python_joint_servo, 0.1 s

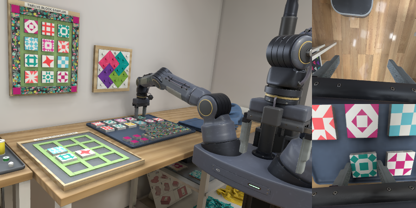R joints 94 57 -39 31 40 79 -26, -77 -814 23, 0 0 -100, 100 5 0, 56. L joints -16 15 1 100 -20 72 25, 414 162 229, 0 0 -100, 0 100 0, 110. Torso joints 503. Base. Camera 955 332 421, -70 -69 -19, -71 70 9
right.servo_j([1.634, 1.000, -0.677, 0.540, 0.695, 1.373, -0.450])
right.gripper.move(0.056)
left.servo_j([-0.283, 0.265, 0.022, 1.749, -0.356, 1.257, 0.438])
left.gripper.move(0.110)
torso.move(0.503)
base.move(0.000, 0.000, 0.000)

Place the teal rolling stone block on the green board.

right.servo_j([1.630, 0.977, -0.679, 0.544, 0.688, 1.392, -0.448])
right.gripper.move(0.051)
